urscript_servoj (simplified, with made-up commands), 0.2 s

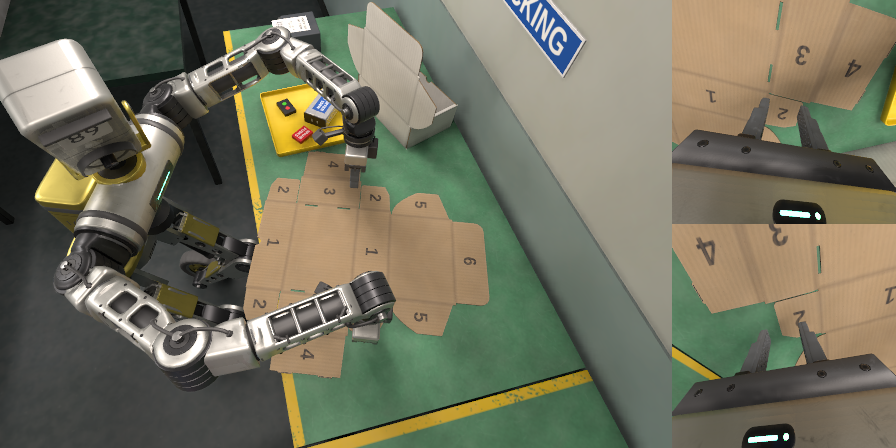R joints 109 29 -107 60 113 -89 28, 569 -206 63, 0 9 -100, -1 100 9, 40. L joints 110 30 -97 76 -71 93 -132, 514 139 93, 0 -9 -100, -2 100 -9, 40. Torso joints 221. Base. Camera 537 -459 881, -6 50 -86, 99 12 1
right: servoj([1.9011, 0.4993, -1.8726, 1.0440, 1.9717, -1.5527, 0.4914])
right: rq_move(162)
left: servoj([1.9141, 0.5161, -1.6966, 1.3347, -1.2342, 1.6220, -2.3052])
left: rq_move(162)
set_torso([0.221])
set_base([0.000, 0.000, 0.0000])

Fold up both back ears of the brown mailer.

left: servoj([1.8379, 0.4611, -1.7122, 1.1110, -1.2807, 1.6042, -2.4786])
